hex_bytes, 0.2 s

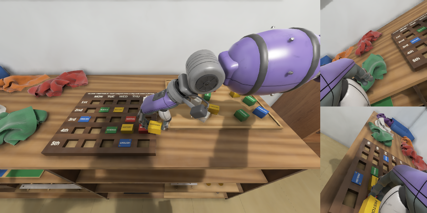R -17 311 229, -1 100 0, -98 -1 21, 37, tips 15 20 124, 24 72 125, 6 72 125, -10 42 56. L -499 211 16, 0 100 0, 18 0 -98, 96, tips 15 12 123, 21 -106 124, 4 -106 125, -13 -107 122. Base. Head -10 44. Camera 1203, 0 70 72, 100 0 0

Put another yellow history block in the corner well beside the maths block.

9179278B27F97FB66BC38800800800800800800800800800800800800800800800800800800000800800800800800800800800800800800800800800800800800
